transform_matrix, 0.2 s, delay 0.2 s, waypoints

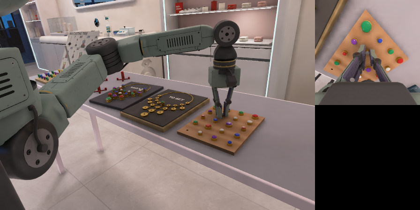R 671 -332 30, 0 0 -100, 34 -94 0, 10. Base. Camera 23 -373 346, 85 35 -40, 35 -93 -9
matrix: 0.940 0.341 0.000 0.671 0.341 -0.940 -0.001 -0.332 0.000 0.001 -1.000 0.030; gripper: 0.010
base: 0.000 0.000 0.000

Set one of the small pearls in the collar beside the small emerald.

matrix: 0.942 0.336 0.000 0.674 0.336 -0.942 -0.001 -0.315 0.000 0.001 -1.000 0.064; gripper: 0.000
